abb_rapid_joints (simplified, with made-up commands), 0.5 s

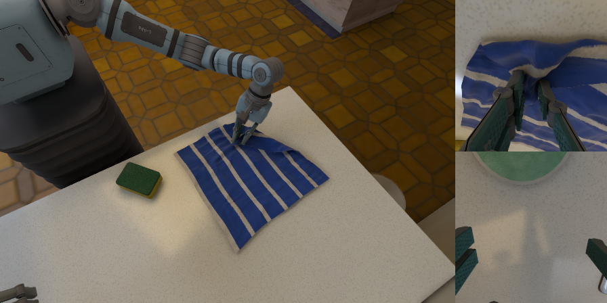R joints 70 0 45 0 -115 0, 553 -212 77, 0 0 -100, 0 -100 0, 120. L joints 36 48 65 60 -111 106, 404 448 2, 5 -34 -94, 88 46 -12, 16. Torso joints 488. Camera 758 193 678, -43 25 -87, 52 85 -1
T_ROB_R: MoveAbsJ [69.7,0.0,45.3,0.0,-115.1,0.0], v10, fine, tool0;
T_ROB_R: g_MoveTo 119.9;
T_ROB_L: MoveAbsJ [36.4,48.1,64.7,59.8,-110.7,106.0], v10, fine, tool0;
T_ROB_L: g_MoveTo 16.3;
Set_torso [487.6];

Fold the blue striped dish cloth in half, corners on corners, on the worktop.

T_ROB_R: MoveAbsJ [69.8,0.0,45.2,0.0,-115.1,0.0], v10, fine, tool0;
T_ROB_R: g_MoveTo 120.0;
T_ROB_L: MoveAbsJ [37.1,47.8,63.5,59.1,-110.6,113.2], v10, fine, tool0;
T_ROB_L: g_MoveTo 7.8;
